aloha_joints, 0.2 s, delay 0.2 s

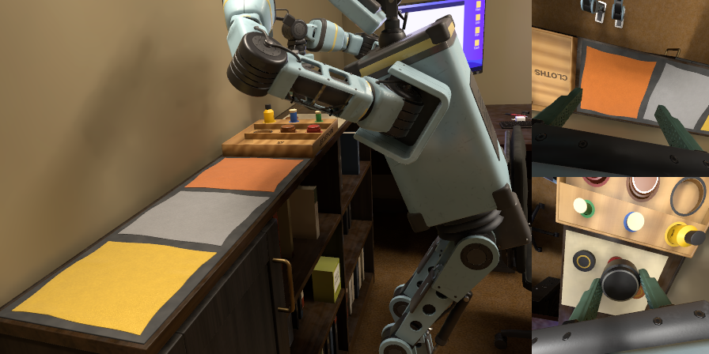R joints 126 58 -83 102 103 -108 109, 461 -327 133, -1 0 -100, 88 48 -1, 55. L joints 140 41 -75 104 122 -115 73, 385 197 259, 0 0 -100, 0 100 0, 110. Torso joints 450. Base. Camera -106 1345 429, 38 -86 -33, -92 -37 -10
[2.451, 0.717, -1.318, 1.815, 2.132, -2.013, 1.275, 1.00, 2.207, 1.011, -1.442, 1.784, 1.798, -1.890, 1.895, 0.50, 0.450, 0.000, 0.000, 0.000]

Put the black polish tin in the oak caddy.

[2.450, 0.718, -1.318, 1.814, 2.132, -2.013, 1.274, 1.00, 2.253, 0.769, -1.519, 1.617, 1.814, -1.826, 1.960, 0.46, 0.450, 0.000, 0.000, 0.000]
